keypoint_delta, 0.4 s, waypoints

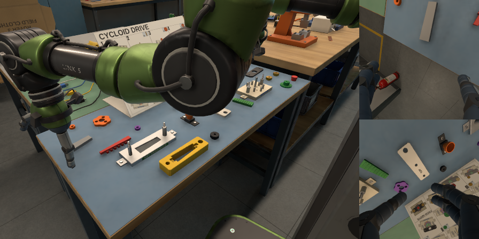R 166 281 721, -39 89 22, -89 -30 -35, 40, tips 0 -29 145, 12 28 147, -12 28 147. L -320 361 427, -42 89 19, 77 46 -44, 126, tips 0 75 145, 12 -74 147, -12 -74 147. Base. Camera 449, 0 56 83, 100 0 0

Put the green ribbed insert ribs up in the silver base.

R544534540557502502579541447t500500500i500500500m500500500 L498501500498501500499501501 B500500500
